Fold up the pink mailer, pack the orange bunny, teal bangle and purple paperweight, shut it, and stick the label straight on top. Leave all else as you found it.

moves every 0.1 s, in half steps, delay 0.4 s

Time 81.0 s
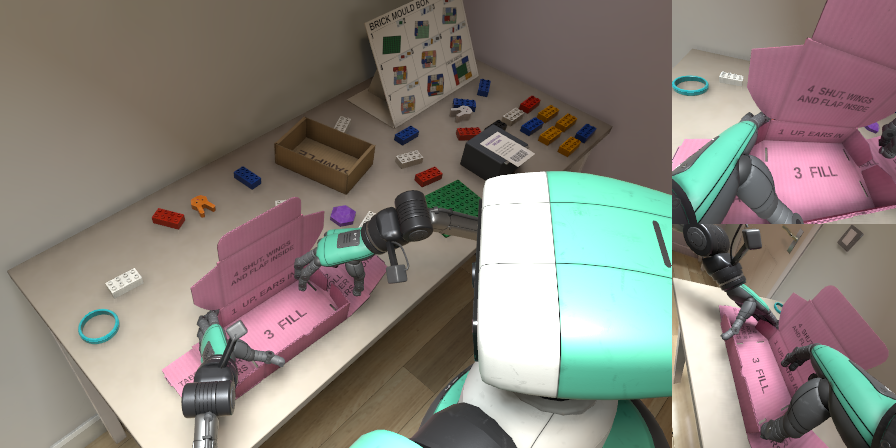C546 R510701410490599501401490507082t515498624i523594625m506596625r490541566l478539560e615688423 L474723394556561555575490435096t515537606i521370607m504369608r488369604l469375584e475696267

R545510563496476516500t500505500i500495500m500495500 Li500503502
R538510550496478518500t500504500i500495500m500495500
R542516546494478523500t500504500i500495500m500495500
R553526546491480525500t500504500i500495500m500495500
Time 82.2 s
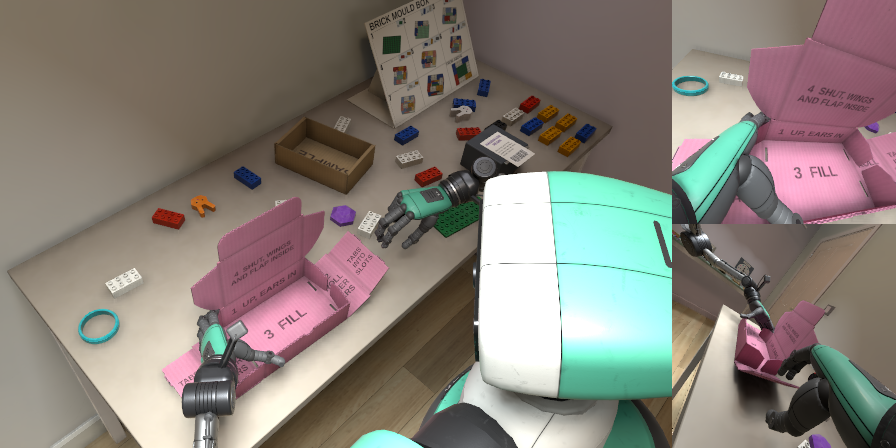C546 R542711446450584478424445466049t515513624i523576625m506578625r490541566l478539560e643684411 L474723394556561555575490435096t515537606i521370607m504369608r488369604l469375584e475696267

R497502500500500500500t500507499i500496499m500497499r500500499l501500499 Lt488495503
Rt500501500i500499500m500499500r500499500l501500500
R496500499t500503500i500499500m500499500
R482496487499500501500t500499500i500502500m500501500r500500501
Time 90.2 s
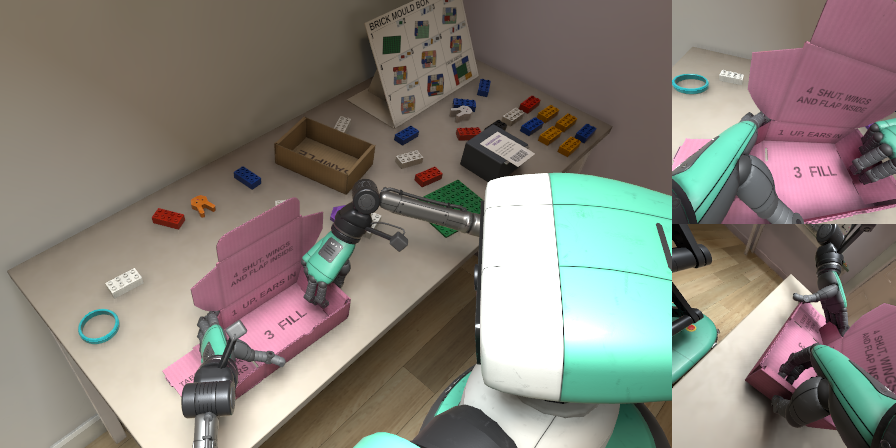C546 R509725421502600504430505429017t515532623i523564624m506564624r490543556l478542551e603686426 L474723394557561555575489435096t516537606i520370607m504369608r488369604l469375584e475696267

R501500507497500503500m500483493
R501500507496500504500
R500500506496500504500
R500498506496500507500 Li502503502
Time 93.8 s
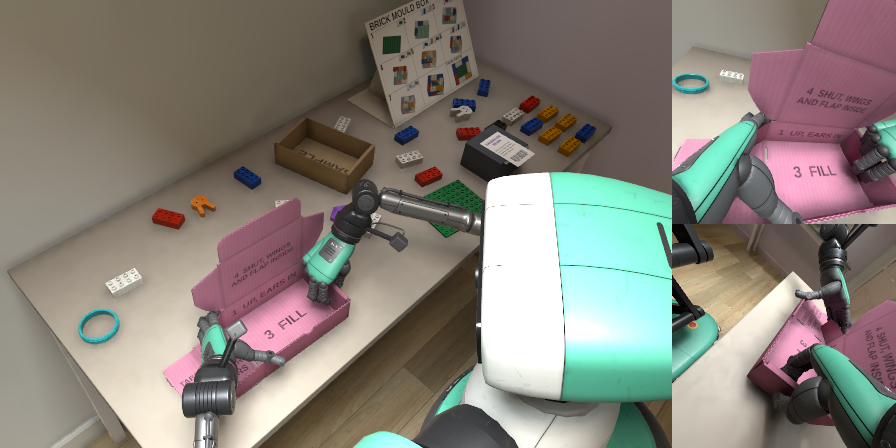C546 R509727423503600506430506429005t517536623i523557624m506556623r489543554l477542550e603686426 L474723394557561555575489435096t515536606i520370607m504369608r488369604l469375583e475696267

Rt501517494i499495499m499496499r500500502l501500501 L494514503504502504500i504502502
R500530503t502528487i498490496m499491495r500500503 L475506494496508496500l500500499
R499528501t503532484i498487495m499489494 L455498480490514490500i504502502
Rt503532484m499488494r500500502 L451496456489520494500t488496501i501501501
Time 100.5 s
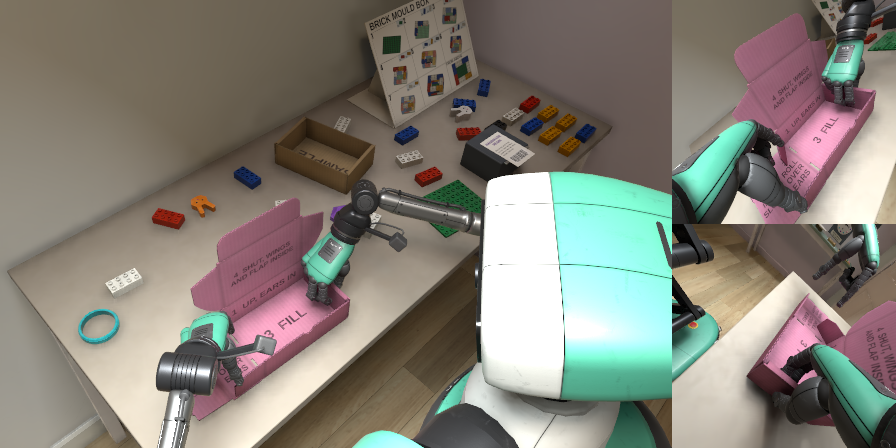C546 R509727422503600506430506429003t517537623i523556623m505554622r490543554l478542551e602686426 L468709378519597517525512404047t515497627i515412628m506457573r490460565l479461558e462677262

L510502499508516511500t500495499i500505498
L511512494508516509500t500494495i500505493
L511532492507516507500t500495494i500505493
L509552489507516507500t500496493i500504492
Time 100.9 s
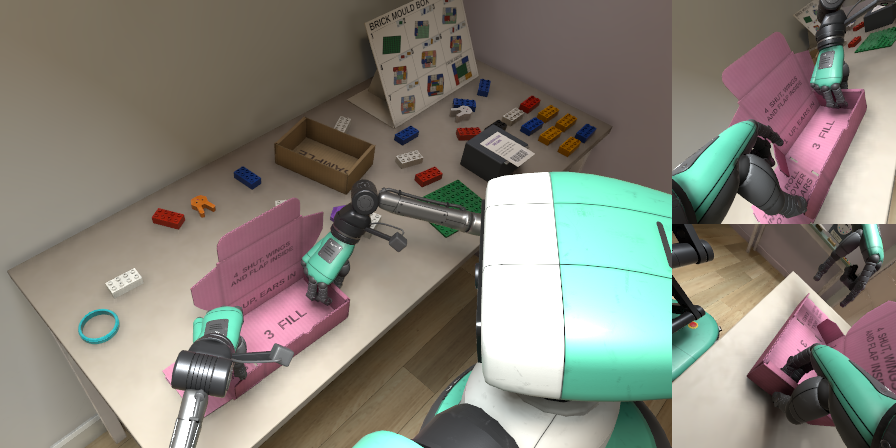C546 R509727422503600506430506429003t517537623i523556624m505554622r490543554l478542551e602686426 L471707380509597522513521403053t515500624i515408625m506457574r490459567l479461560e462677263

L503562494506512506500t500496493i500503494
L496562504503510506500t499493498i500506499m500500499r500500498l500500499
L480538525503516503500t500488497i501510498m500500497r500500497l500500497
L470512546501522501500t500499497i500500499m500499500r500501500l500500499
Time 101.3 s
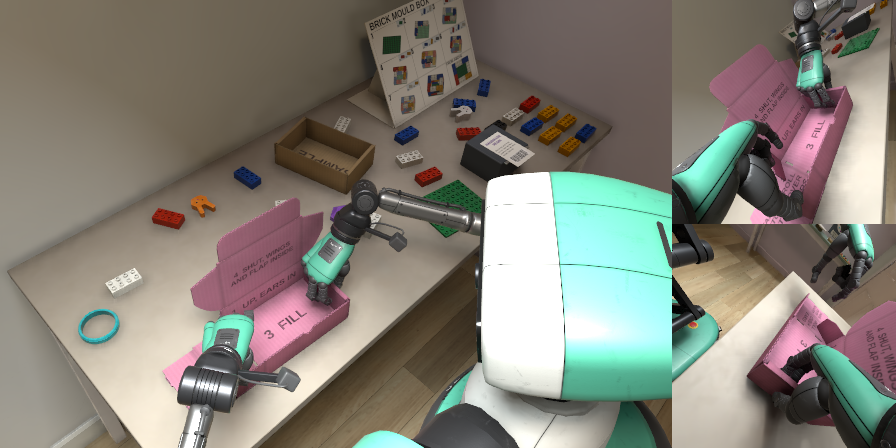C546 R509727422503600506430506429003t517537623i523556624m505554622r490543554l478542551e602686426 L474711378504596527500527404042t516493620i515415619m506457574r490459567l479461560e463675259

L475496561500528500500t500503497m500500501r500500501l500500501
L492496566500530500500t499506497
L512498564500532500500
L532500558500532500500
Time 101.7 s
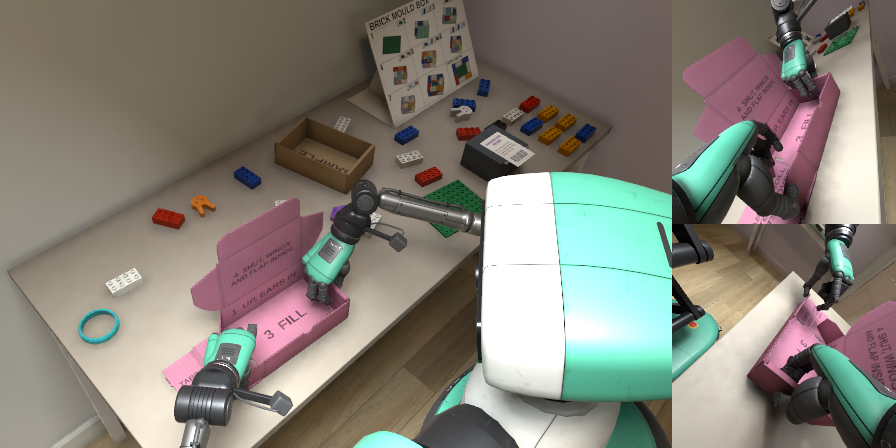C546 R509727422503600506430506429003t517537623i523556624m505554622r490543554l478542551e602686426 L472721380504596529489529405030t515485615i516424615m506457573r490459565l479461558e464677259

L549500547500532500500
L552496530500530500500t499499500
L511468500501518499500
L465444473t500498499i500500499
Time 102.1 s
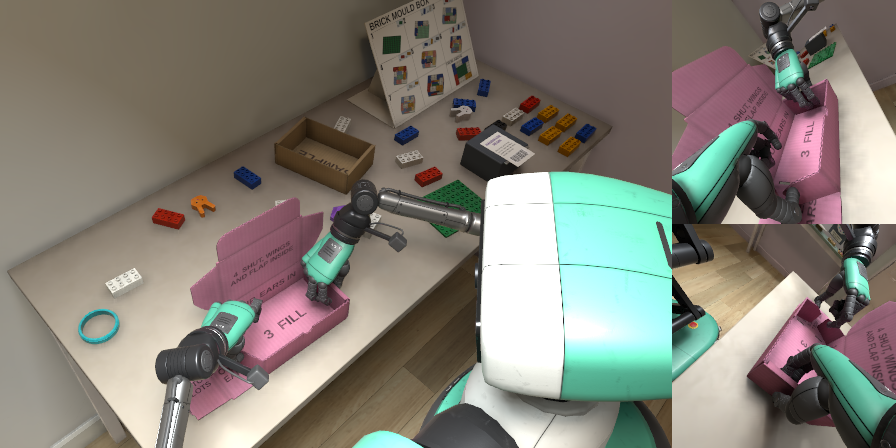C546 R509727422503600506430506429003t517537623i523556624m505554622r490543554l478542551e602686426 L473720393510596527468529410038t516491612i515418614m506457574r490460566l479461560e462682274

L435450454497500500500t500498499
L426474450494500500500t501496497i500502496
L416494448492502500500t501496500i500503500l500500499
L411504447486504500500t501497498i500502497l501500500e489470477
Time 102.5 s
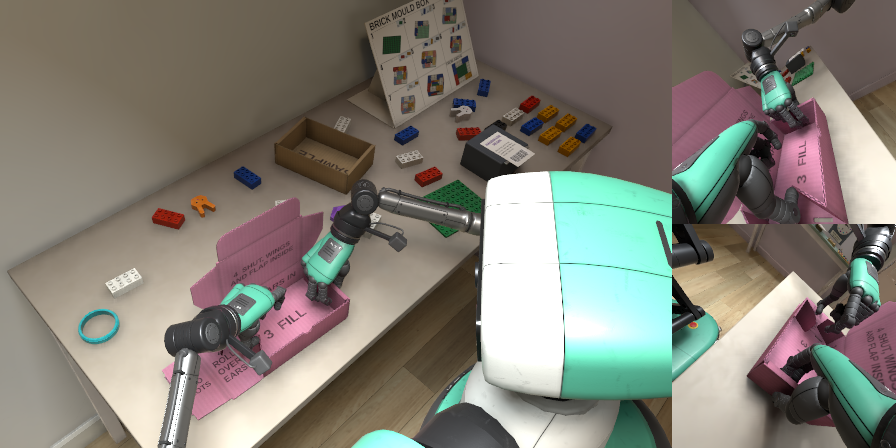C546 R509727422503600506430506429003t517537623i523556624m505554622r490543554l478542551e602686426 L479715396515595526453530417038t514490612i515418614m506457574r490460566l479461560e462685283

L416506451483504503500t500498501i500502500
L425512461483504505500t500493499i501507497m500500498r500500498l500499498
L439538472484504507500t501497497i501503497m501500500r500501500l500499500
L448566481486504508500m500500501l500500501
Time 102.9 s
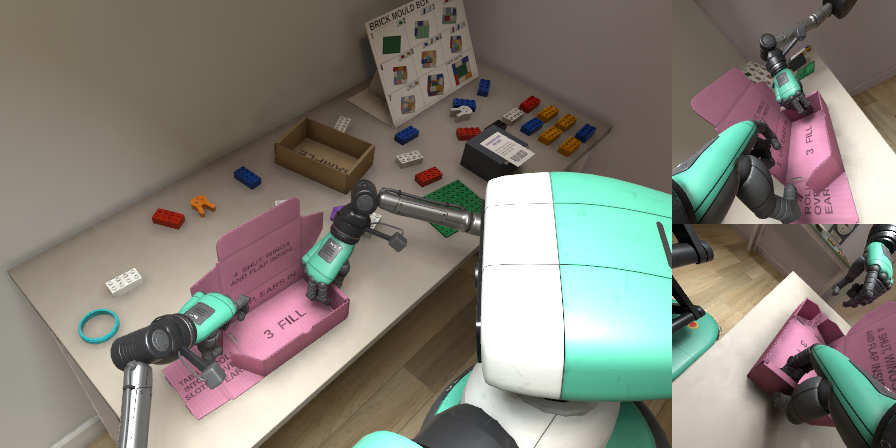C546 R509727422503600506430506429003t517537623i523556624m505554622r490543554l478542551e602686426 L463710384514597522453526416033t515486610i515420612m506457574r490460566l478461559e459679275

L459590490487504507500i500501499m500500501r500500501l500501501
L467596498490504507500t500498499i500502500
L482566501t500496499i500505499m500500498r500499498l500500498
Lt500498500i500501500m500499500r500499500l501500500
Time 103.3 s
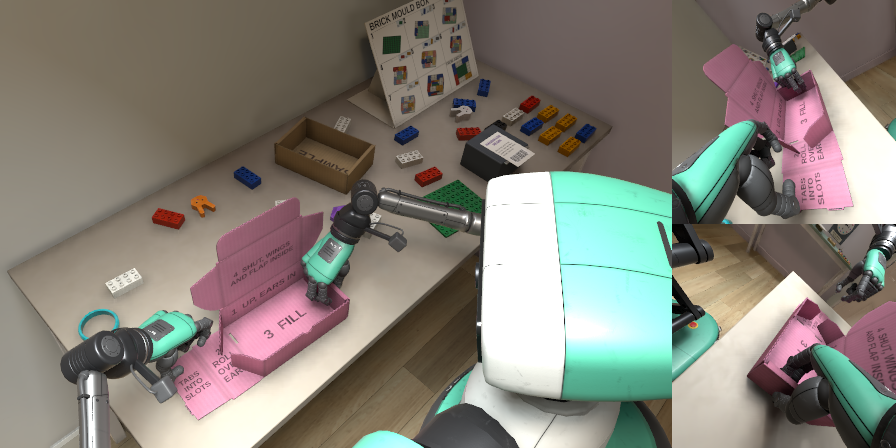C546 R509727422503600506430506429003t517537623i523556624m505554622r490543554l478542551e602686426 L449715375511599510449514415025t516481608i516425608m506457573r490460565l479460559e457675274

R500528503 L496504501i500499500m500500501r500500501
L497502503m500500501r500500501
Rt502525489i498491496m500492496r500500501 L497506503
R499524501t500509497i499497499m500497499 L499518504497502503500
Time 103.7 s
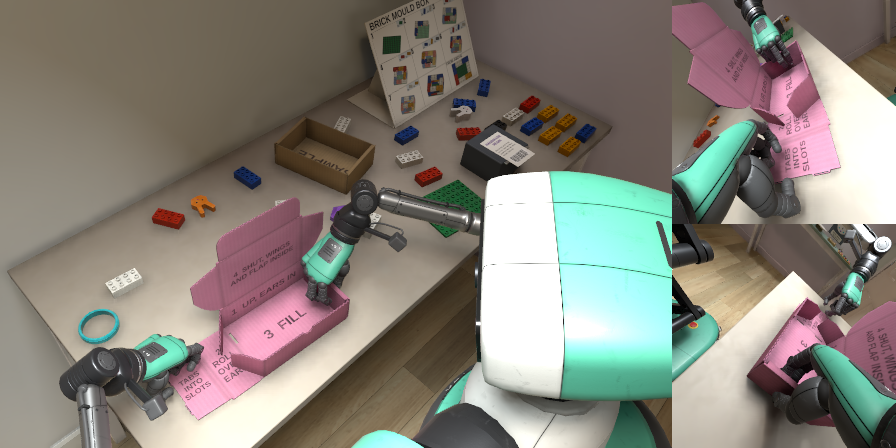C546 R509727422503600506430506429003t517537623i523556624m505554622r490543554l478542551e602686426 L444731374507600505447508416022t516479606i517428607m506456573r490459565l479461559e459679278

R499518501t500499500i500501500m500501500r500500501 L500534506494506506500
R499512501t500499500 L501544504494508508500
R500508503 L503542503494508508500
R501500501i500501500m500501500 L501530499
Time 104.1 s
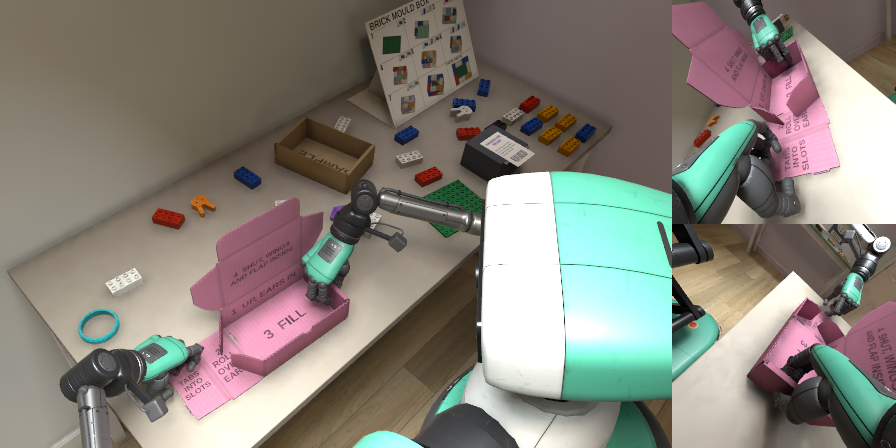C546 R509727422503600506430506429004t517537623i523556624m505554622r490543554l478542551e602686426 L444731373506600504447507416023t516480607i516426608m506456574r490460566l479461559e459679278

R499494501t499499499i500504500m500504500r500500499 L501528496i499499503
R497474503t499492500i500510501m500510501r500498503l501498502
R497452503t499494501i500507501m501507502l501498503 Li499498505
R500444503503502497500t499491501i501509501m501509502r500498507l501497504
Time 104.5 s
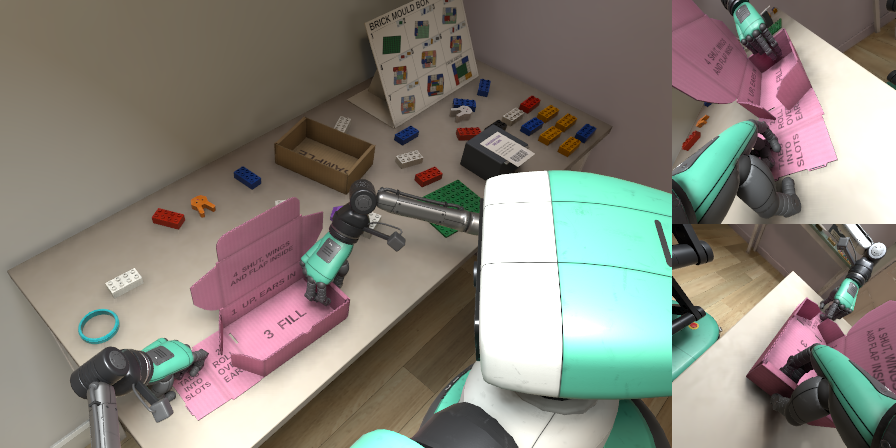C546 R508727422504600505430506429008t517534623i523557624m505556622r490544555l478542551e602686426 L444737374501600501442502418023t517480606i517427605m506456574r490460566l479461559e459680280

R501444504506504494500t499496501i500504501r500499504l500499505 Lt499500501
R506446509509506489500t499495501i500506501m501507501 Li499497506
R508450511511508486500t500497500r500500502
R506470509r500500502l501500502 Lt499500501i499496506
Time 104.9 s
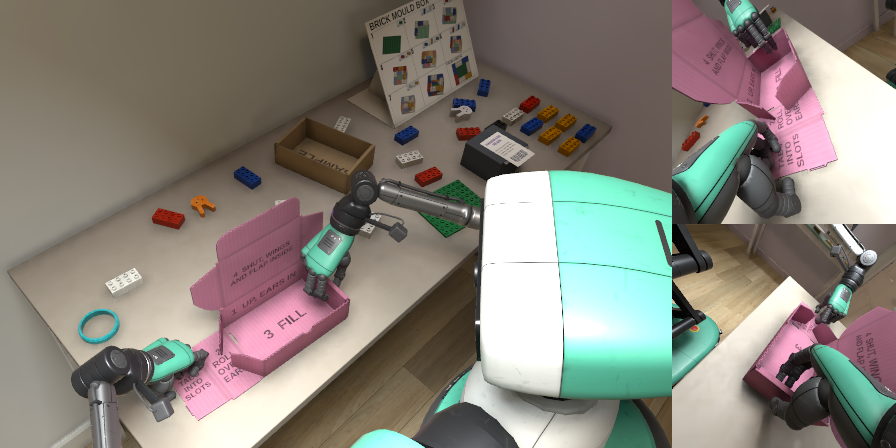C546 R509719422505600505430507429022t516528624i523565625m505564624r490542558l478540553e601684427 L444737374501600501442502418023t517480606i517427605m506456574r490460566l479461559e459680281

R501490504503502497500t500499500 L500528494496502501500i498495507
Rr500500502l501500502 Li498494507
R496502501r500500502
Rr500500502 L500530494i498492507
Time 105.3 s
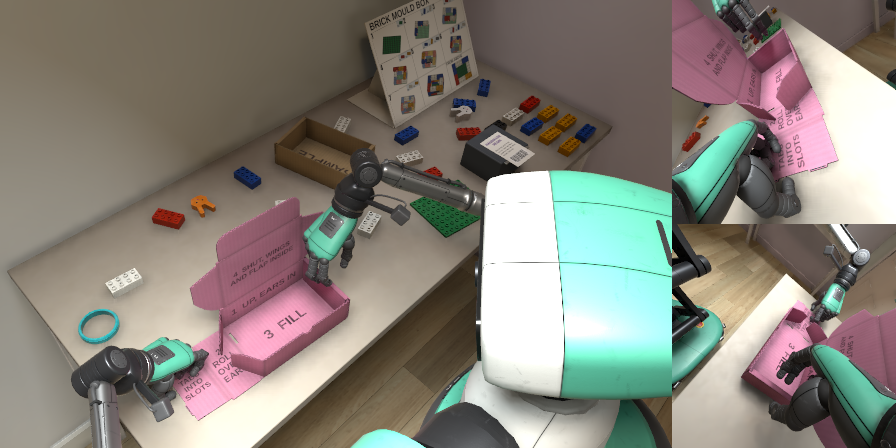C546 R511708424512599512428517433034t515522624i523572626m506571625r490541562l478539558e599679430 L444736375501600502442502418023t517480606i517428605m506456574r490460566l479461559e459680281

Rr500500502
R494500500 Li498491507
Rr500499501 Li498490508
hold
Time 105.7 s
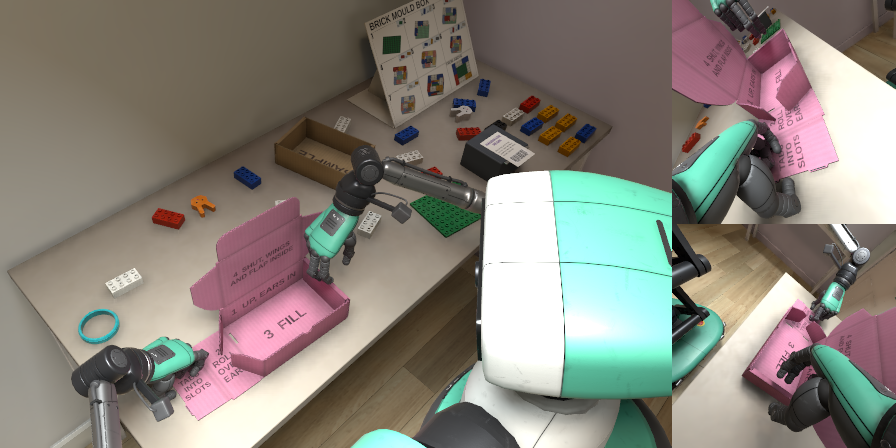C546 R511708424512599512427517433035t515522625i523572626m506571625r490541564l479539560e600679430 L444736375501600502442502419022t517480607i517429606m506456574r490460566l479461559e459680281

R496502501
Li498489507
hold
Rt500499500i500502500m500501500 Li497488507
Rt500492501i500510502m500506501r500499505l500499501
Rt500480501i499518502m499517502r499502526l501497513
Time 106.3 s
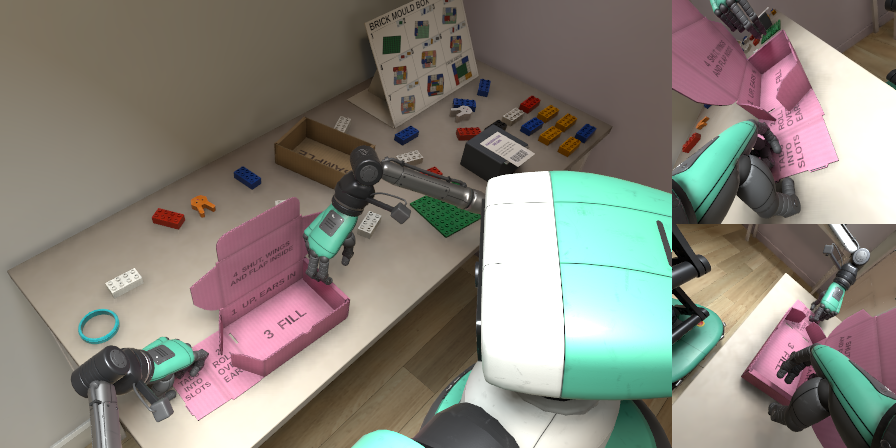C546 R511708424512599512427517433035t515522625i523572626m506571625r490540566l479539560e599679430 L444736375501600502442502419022t516480607i517429606m506456574r490460566l479461559e459680281

Rt500472499i498528499m498523502r496528551l499509537 Li497487507
Rt500473498i498524497m498526500r497559550l495541547
Rm498520498r498559530l491561532 Lt500501500
Ri499506498m499512498r500543506l494554508
Rr501519498l498528495 Li497487507
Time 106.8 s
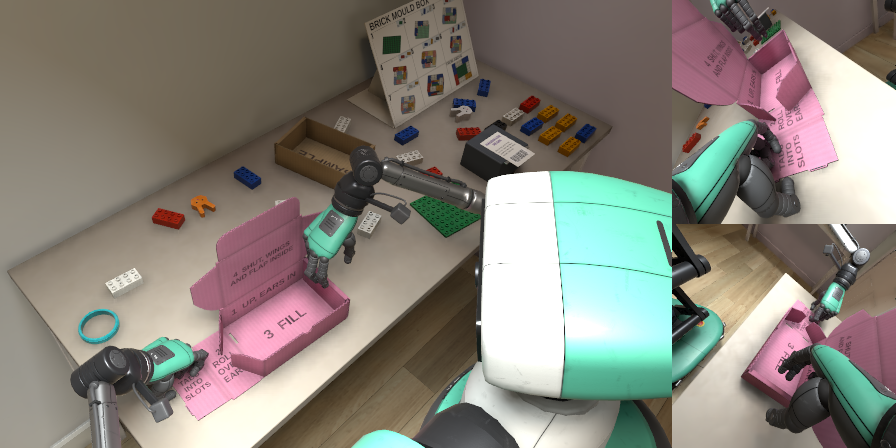C546 R511708424512599512427517433059t515510626i523585628m506582627r490538581l480536567e599679430 L444736375501600502442503419022t516480607i517428606m506456574r490460566l479461559e459680281

Rl500511495
R479500487497500500500l500507496 Li497486507
R448498461493502504500
R424498440491502508500l500503498
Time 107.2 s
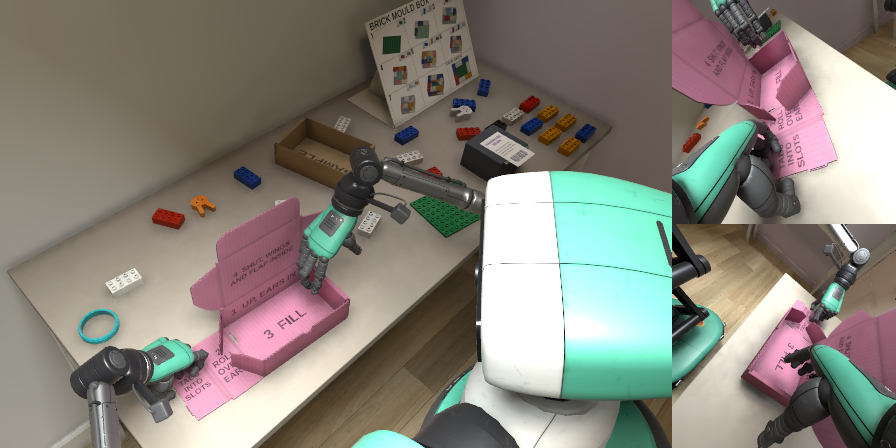C546 R511708424512599512427517433096t515488623i521604625m504606626r487601623l472596607e599679430 L444736375501600502442503419023t516480607i517428606m506456574r490460566l479461559e459680281

R416500434490502510500
R417504435490502510500
R421506437491502508500 Li497486507
R426510441494502508500
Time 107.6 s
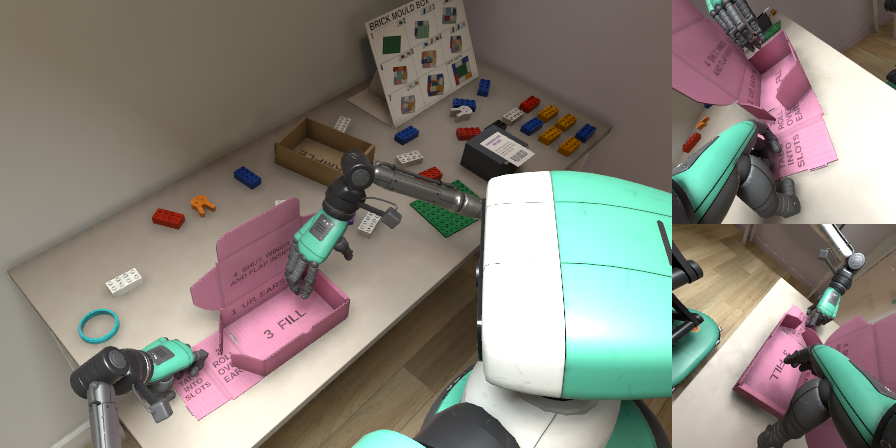C546 R502707416509599508426512433096t515488623i521603625m504606626r488606622l473601604e592681429 L444736374501600502442503419023t516480607i517428606m506456574r490460566l479461559e459680281

R431512444496500507500
R438520451496500504500
R445532458497500503500
R461554468 Li497486506
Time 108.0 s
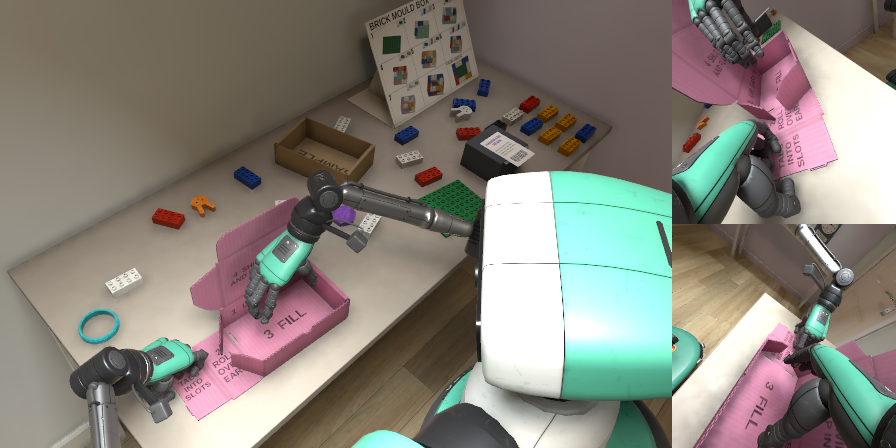C546 R487708404504600502425504434096t515488623i521603625m504606626r488606622l473602604e582683425 L444736374501600502442503419023t516480607i517427606m506456574r490460566l479461559e459680281

R478578483
R494578500 Lt501500499
R511554514
R524530527 Lt501500500
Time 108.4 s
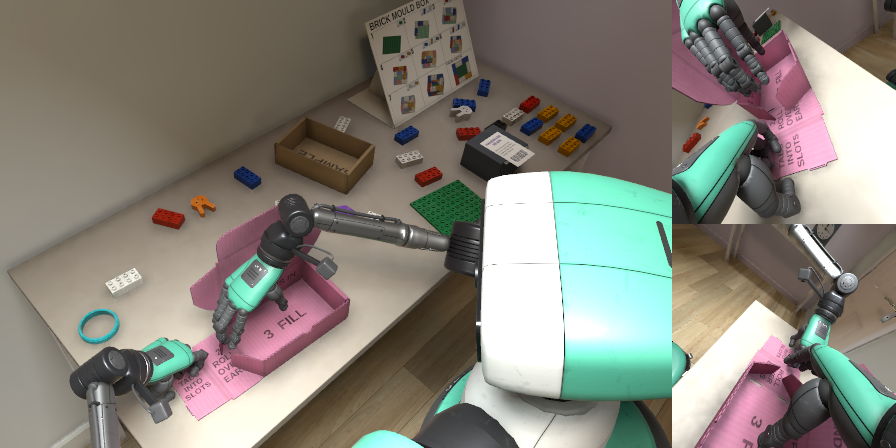C546 R475713393501600500425501434096t515488623i521603625m504606626r488606622l473602604e571685419 L444736374501600502442503419023t516480607i517427606m506456574r490460566l479461559e459680281

R534516534
R542512543i500503499l498502499e545500523 Lt499500501
R548510549i501503499
R539514543i501503499
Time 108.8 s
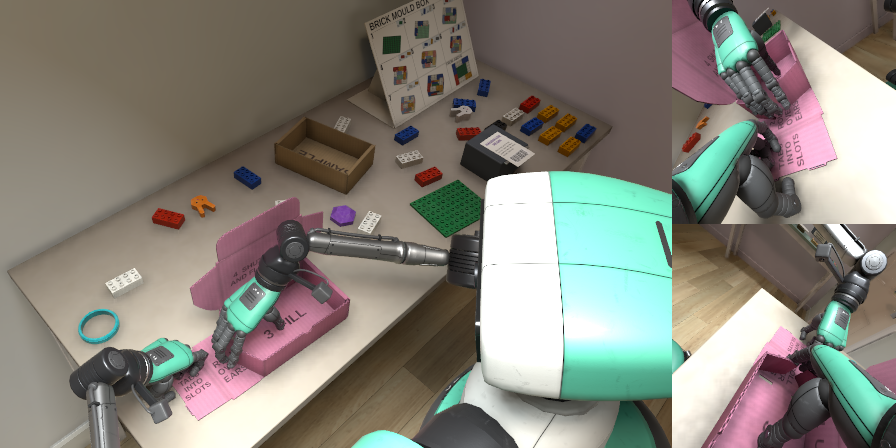C546 R475726393501600500425501434096t515488623i521603625m504606626r488606622l473602603e572689416 L444736374501600502442503419023t517480606i517427606m506456574r490460566l479461559e459680281

R521522524l498501499
R506530509
R500534503 Li498488507
R500534503i500499500
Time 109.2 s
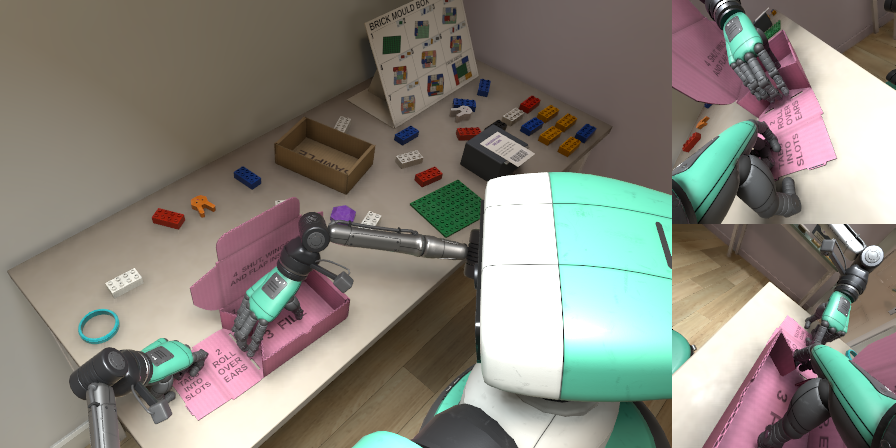C546 R484728401500600500425501434096t515488623i521607624m504606626r488606622l472605602e581690420 L444736374501600502442503419023t517480606i517426606m506456574r490460566l479461559e459680281

hold
Rl499503498
Li498488507
Ri500500501m499501502l499504498
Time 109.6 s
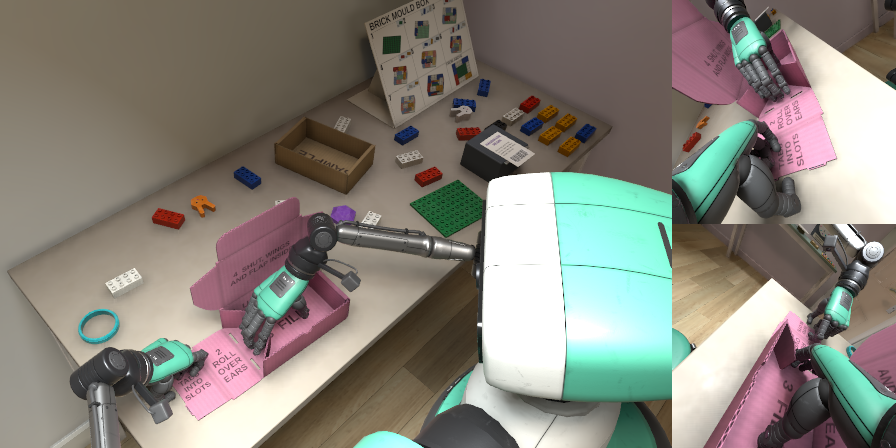C546 R486730403498600499425498434096t515488623i521607624m504606624r488606622l472603603e585691420 L444736374501600502442502419023t517480606i517426606m506456574r490460566l479461559e459680281

Li498489507
hold
Rt500501500i500498500m499502502 Lt499500500
hold
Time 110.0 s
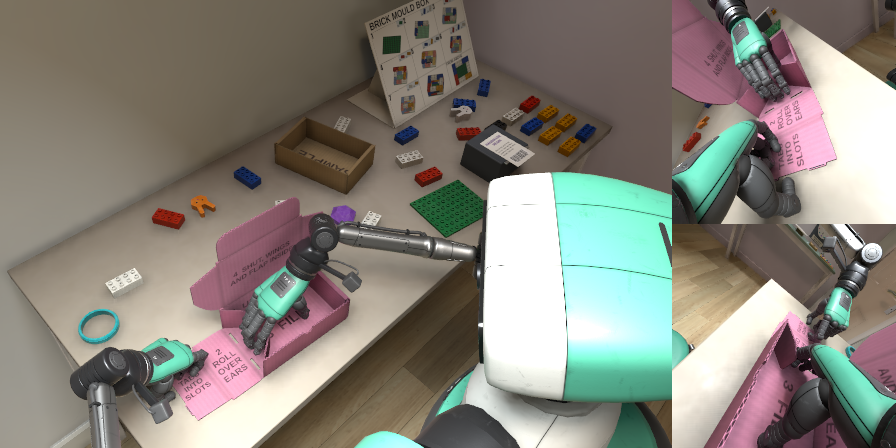C546 R486730403497600499425497434096t515487623i521606624m505606624r488606622l472603603e585691420 L444736374501600502442502419023t517480606i517427606m506456574r490460566l479461559e459680281

Rl500501499
Rt501502500m499502502
Rt501503501i501504499 Li498489507
Rt501504500i501505498m498502502l499501499
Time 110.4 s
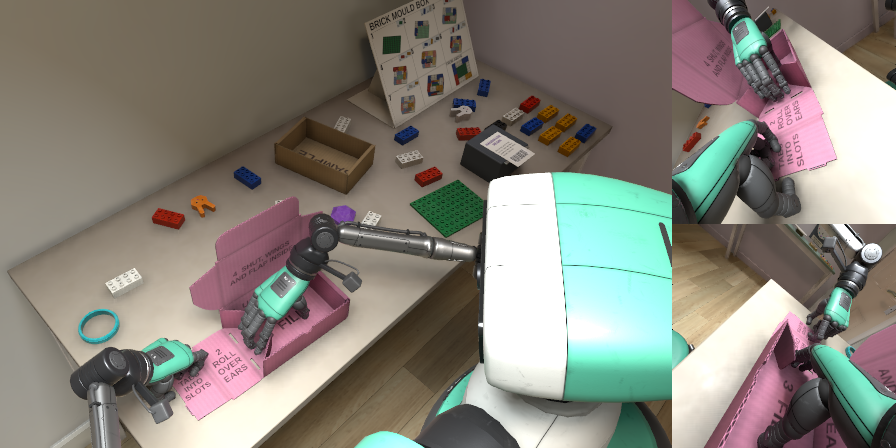C546 R486730403497600499425497434096t515487622i521604625m504606624r488606622l471606601e585691420 L444736374501600502442502419023t516480606i517427606m506456574r490460566l479461559e459681281

Rt501506501i501505498 Lt500501500
Ri500505498m498503502
R499530501t501505502l499503498
Rm498502502
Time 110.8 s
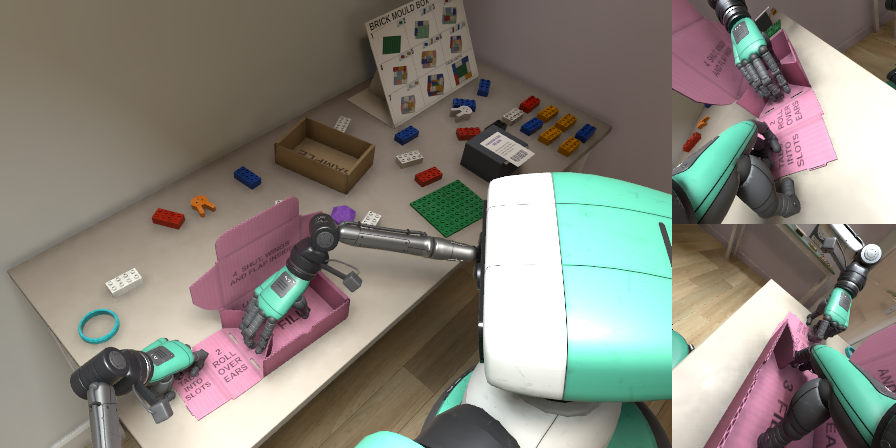C546 R486730403497600499425497434096t515487622i521603625m505606625r488606622l472604602e585691420 L444736374501600502442502419023t516480606i517427606m506456574r490460566l479461559e459681281

Rl499504497
Lt501499500
Rt500504501
Ri500503499 Li498489507
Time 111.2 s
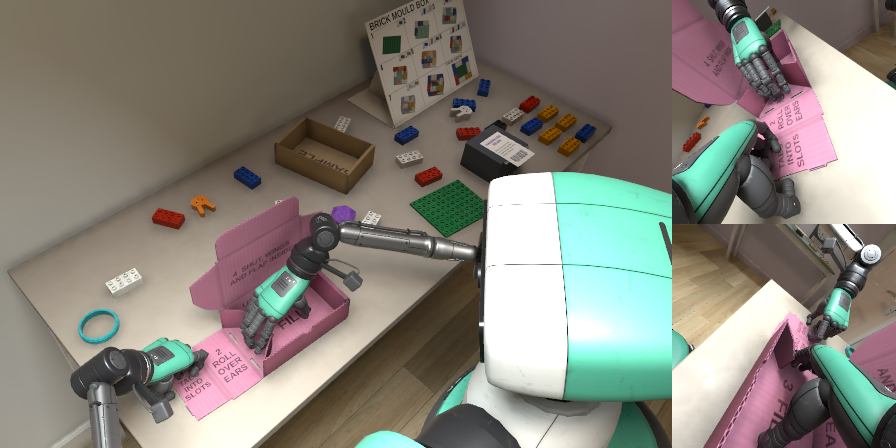C546 R486730403497600499425497433096t515488622i521606624m504606626r488606622l472603603e585691420 L444736374501600502442502419024t516481606i517427606m506456574r490460566l479461559e459681281

hold
Rm497503501
Rl498504497
Rl498504497
Ri500499500l498504497
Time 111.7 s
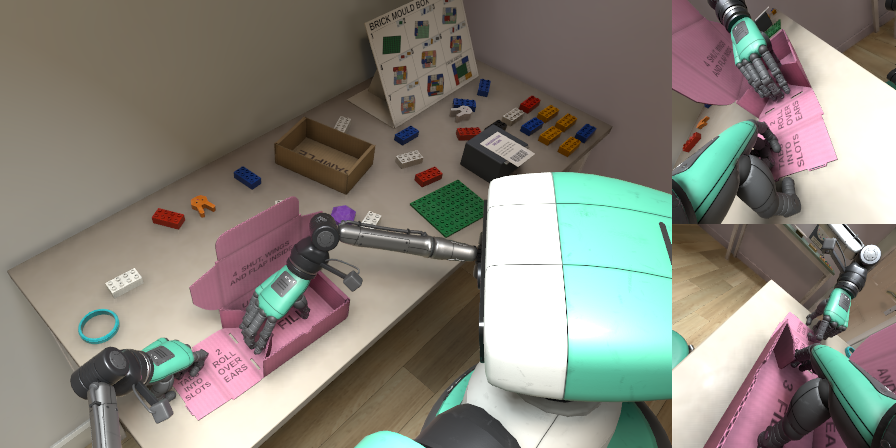C546 R486730403497600499425497433096t515489623i521607624m504606626r488606622l472604602e585691420 L444736374501600502442502419023t517480606i517427606m506456574r490460566l479461559e459681281

Ri500498501l498504497
Rl499504497
Rl499504497
Ri501498501l499504497
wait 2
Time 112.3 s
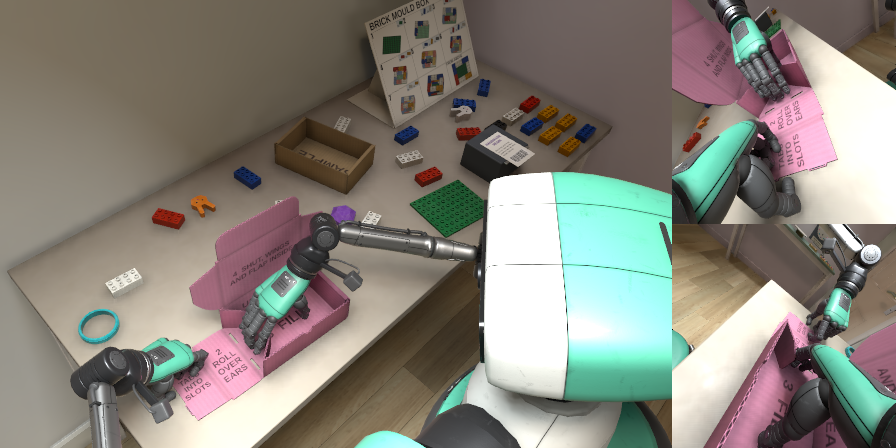C546 R486730403497600499425497433096t515489623i521608623m504606626r488606622l472605602e585691420 L444736374501600502442502419023t517480606i517427606m506456574r490460566l479461559e459681281

hold
Ri500499500m497503500
hold
L501528496497502500500
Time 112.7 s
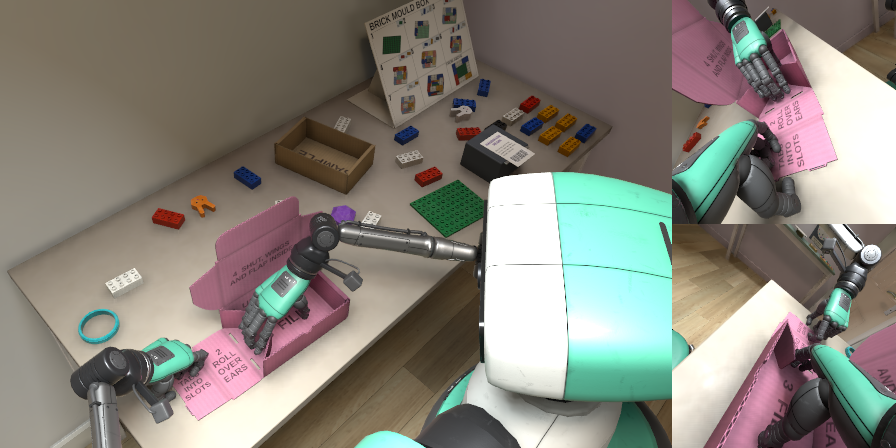C546 R486730403497600499425497433096t515489623i521606624m504606626r488606622l472606601e585691420 L444736374501600502442502419023t517480606i517427606m506456574r490460566l479461559e459681281

L501524496504504493500
Ri499500500m497502501 L501518496511508489500e504504493
L504510496516512485500i498490506
L504504499514510486500t500501501
L507506504509506492500i499496502
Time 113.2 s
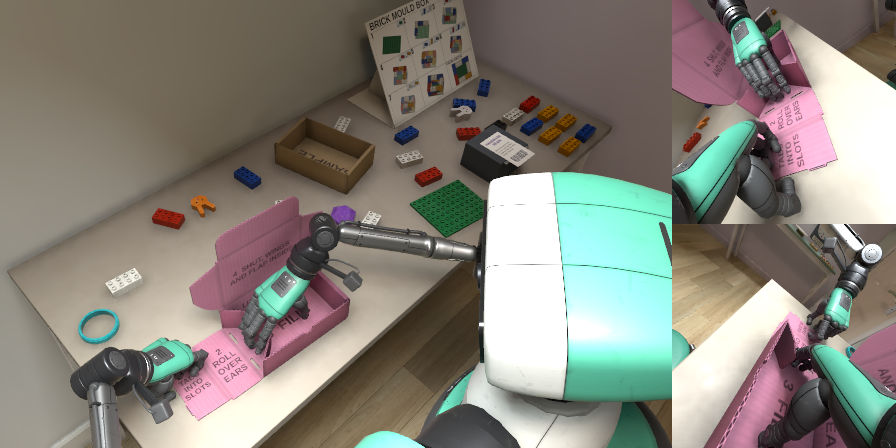C546 R486730403497600499425497433096t515489623i522605624m504607625r488606622l472606601e585691420 L444736374501600503442503419023t517480606i517427606m506456574r490460566l479461559e459681280

Rl498502498 L510508510i501505497
Ri501500500m497502502l498502498 L511510511i502508496
Rl498502498 L508506511t502499501i502508496
Ri501499500 L506496509i501504497
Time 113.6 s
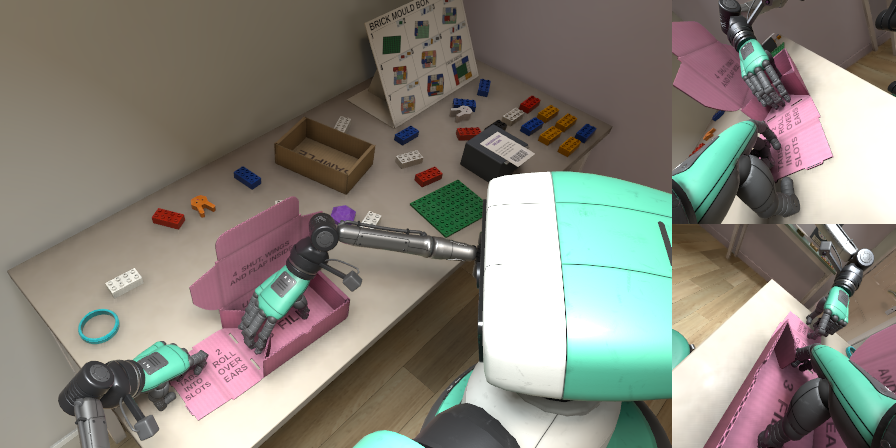C546 R486730403497600499426497433096t515489623i520605624m504607625r488606622l472606601e585691420 L445735374511598514438518424028t516480606i515417613m506456574r490460566l479461559e460682279

Ri500498500 L504484507t502497500
R499530501503502492500i500497501l499503497 L506474509500500497500t503495499i500501499
Ri500496501 L508472509t501499501i500501500
Ri500496501 L513474513t500497500i500504499m500500498r500500499l500500499
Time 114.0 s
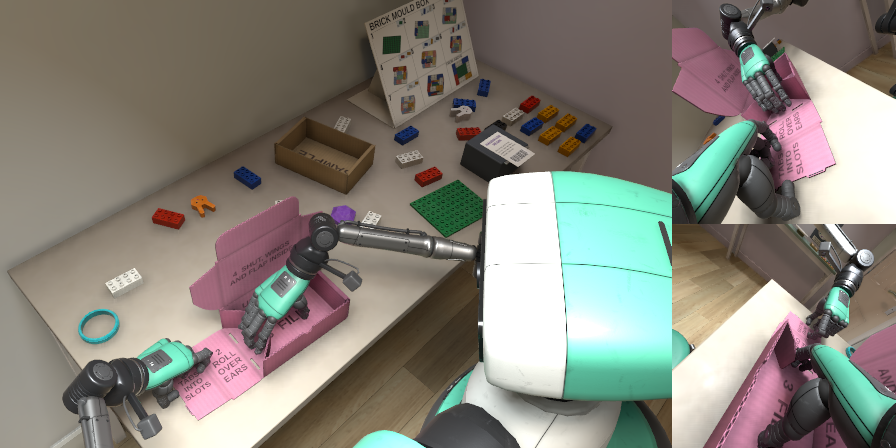C546 R486730403497600499426497433096t515489623i521605624m504606625r488606622l471606601e585691420 L447735375511598515437518424028t515483607i516424609m506456574r490460566l479461559e460682280

Ri500494502m496503501l499503497 L515476516t501496500i501504499m500500497r500500498
Rl499503497 L518478519t501496498i500502499m500500498
Ri500496501m496504501l499503497 L520482520t501497498i500496501m500500501r500501500
Rl499503497 L522484523i499494501m500500502r500500501l500500501
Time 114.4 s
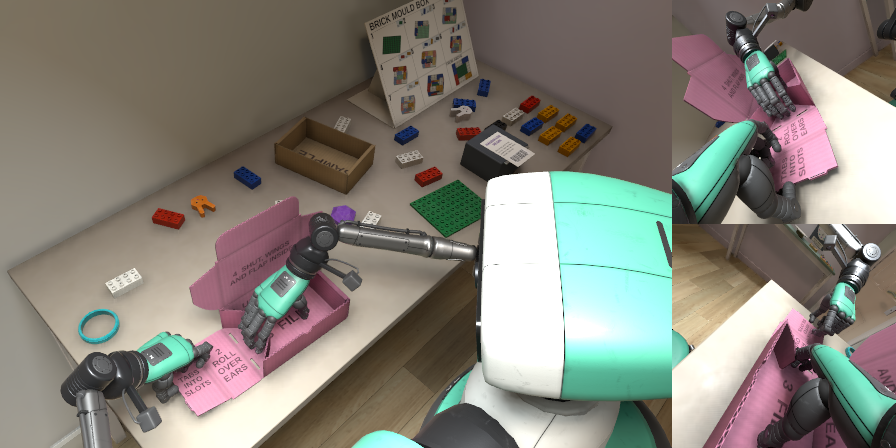C546 R486730403497600498426497433096t516489623i521602625m504606625r488606622l471606601e586691420 L447730376512598515437519425028t515484608i517426607m506456574r490460566l479461559e460681279

L520492520m500500502
L499510501t501498499
L473530481501500496500t501498499
L462542473506500492500
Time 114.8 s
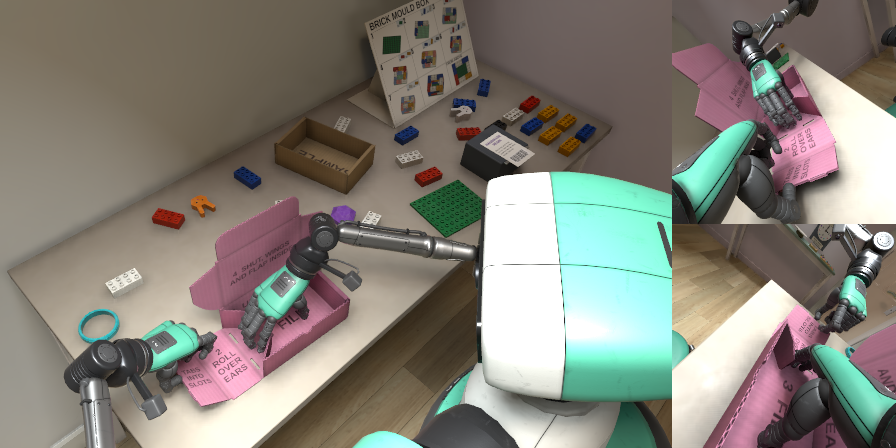C546 R486730403497600498426497433096t516489623i521597626m504606625r488606622l472606601e586691420 L450724378511598515437519424028t515485608i517427607m506456573r490460565l479461559e459679280

L463540474511500489500t502499499
Rl498503497 L476526484t501500500
Ri500498500 L490510496503500497500t500501500
Rt499503500m496504500
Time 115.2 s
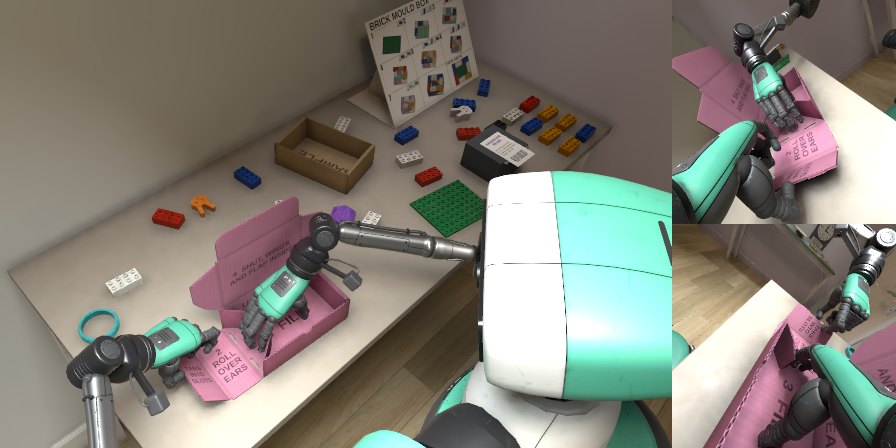C546 R486730403497600498426497433096t515489623i521597626m504606625r488606622l472606601e585691420 L450725378512598515437519425028t515483607i516424607m506456574r490460566l479461559e459680279

hold
Ri500498501
hold
Rl499502498 L496504501
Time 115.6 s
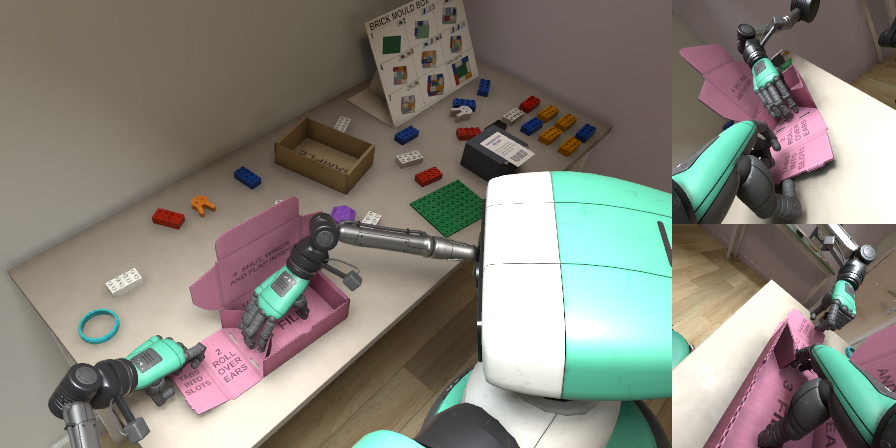C546 R486730403497600498426497433096t515490623i521596626m504606625r488606622l471606601e585691420 L446729374517597520438526426027t517482606i516424607m506456574r490460566l479461559e460682278

Rt499504501i499497501l499502498
Rl499502498 L496504501
Ri499498500m500499500l499503497
Ri499499499m500498500l499503497 L496504501
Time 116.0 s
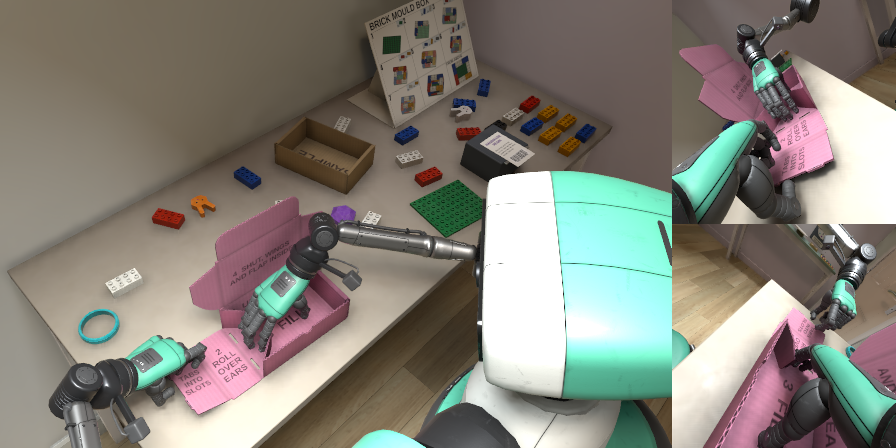C546 R486730403498600498425497433096t516489622i521596626m502609625r488606622l471606601e585691420 L446729374517597520438526426028t516483606i516424607m506456574r490460566l479461559e460682278

Ri499500499m502497500
Ri498498501m503497500
Rm503496500
Rt499504501i498497501m503496500
